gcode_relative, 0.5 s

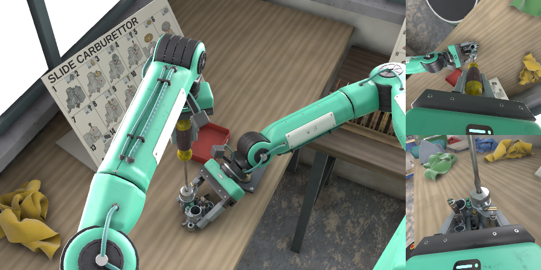R 561 -60 20, 26 85 -46, 96 -29 -1, 75. L 579 -65 276, 1 -1 -100, 64 77 0, 31. Base. Camera 139 433 1053, 40 -51 -76, -79 -61 -1

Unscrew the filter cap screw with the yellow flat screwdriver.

T1 G91 G1 X0.0 Y0.0 Z0.0 A0.0 B0.0 C0.0 S65.4
T2 G91 G1 X-0.1 Y-0.2 Z0.0 A-0.1 B-0.4 C38.0 S0.0
